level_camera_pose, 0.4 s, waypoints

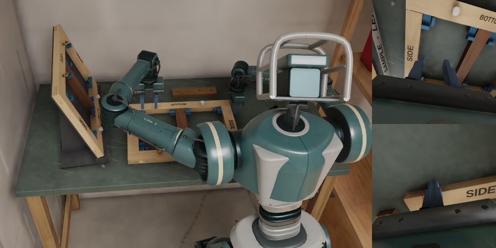R 248 1131 1334, 0 100 0, 11 0 -99, 0. L -103 1032 1237, 0 100 0, 99 0 11, 40. Base. Camera 1149, 3 67 74, 100 -4 0
R562783583500600500511500401000 L474758559500600500599500511040 B500500500

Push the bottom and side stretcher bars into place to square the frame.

R562783583500600500511500401001
